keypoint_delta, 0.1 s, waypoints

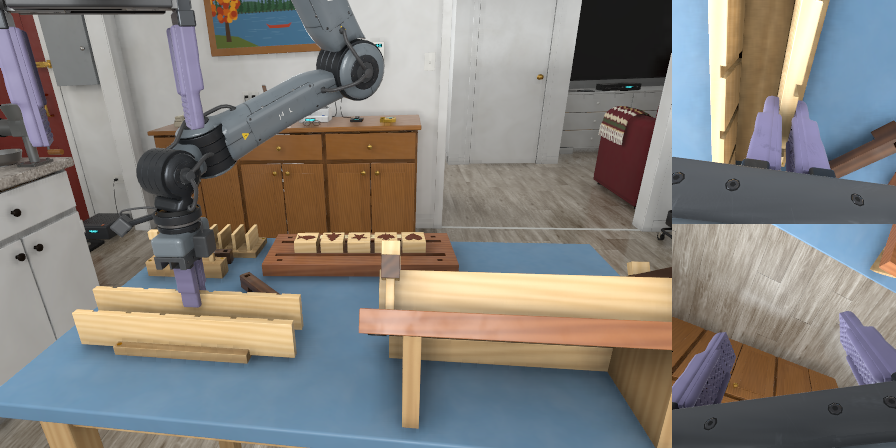R -164 37 324, 0 100 0, 89 0 46, 94. L -250 356 601, 1 100 0, 15 0 99, 11. Base. Camera 1263, -2 37 93, 100 5 0

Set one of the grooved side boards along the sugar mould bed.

R500500500 L506465503496500489499500511 B500500500
